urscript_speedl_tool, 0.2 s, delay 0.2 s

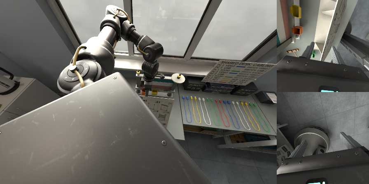R 238 957 -393, 0 100 0, -17 -1 -99, 110. L 61 552 370, -2 99 -11, -13 -11 -99, 55. Base. Head 55 57. Camera 1611, 0 83 55, 100 0 0

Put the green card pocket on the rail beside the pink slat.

speedl(in_tool([0.000, 0.000, 0.000, 0.00, 0.00, 0.00]), a=5) # right
rq_move(0) # right
speedl(in_tool([0.002, -0.010, 0.024, -0.54, -0.02, -0.01]), a=5) # left
rq_move(127) # left
set_base([0.000, 0.000, 0.00])
set_head([0.00, 0.00])
